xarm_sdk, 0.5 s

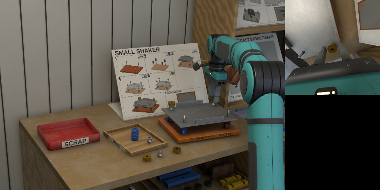R 656 -512 105, 0 0 -100, 88 -48 0, 41. Camera -315 905 762, 65 -67 -36, -71 -71 3
arm.set_servo_cartesian([656.1, -511.7, 105.2, 179.9, 0.0, 61.6])
arm.set_gripper_position(316)

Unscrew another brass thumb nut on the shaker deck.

arm.set_servo_cartesian([656.2, -511.7, 106.0, 180.1, 0.2, -8.0])
